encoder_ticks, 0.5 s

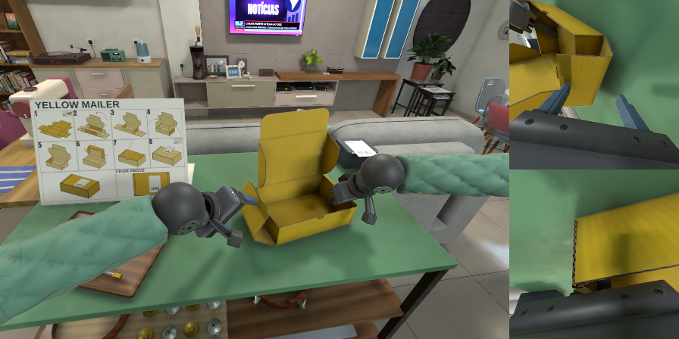R joints 113 33 -107 112 -103 63 -115, 780 0 23, 50 18 -85, -34 94 -1, 9. L joints 128 75 -117 132 85 -46 91, 662 280 79, 60 -46 -66, -25 68 -69, 84. Torso joints 455. Camera 248 258 498, 82 -2 -57, -1 -100 3
3338,2422,834,3327,880,2768,736,9,3505,2906,722,3549,3020,1529,3088,84,455

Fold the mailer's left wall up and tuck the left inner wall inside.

3329,2423,828,3332,853,2756,752,8,3470,2895,698,3538,3042,1673,3085,52,455
